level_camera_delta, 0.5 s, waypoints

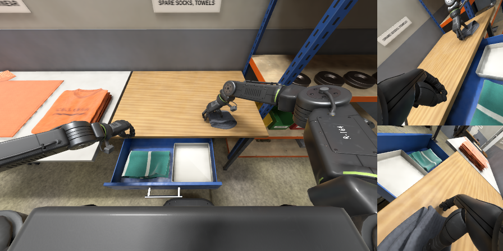R 139 556 441, 21 98 -1, -98 21 3, 81, tips 13 -8 104, 20 86 105, 5 87 105, -8 33 55, -18 32 50. L -258 486 284, 5 99 10, -46 11 -88, 0, tips 13 -37 104, 20 -45 105, 5 -42 106, -8 -35 51, -18 -33 46. Base. Head 0 55. Camera 1404, 0 82 57, 100 0 0

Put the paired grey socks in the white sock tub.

R503513500500500500500t500500501i500500500m500500500r500500500l500500500 L500500500t500495498i500502499m500503499r500500500l500500500 B500500500 E499500
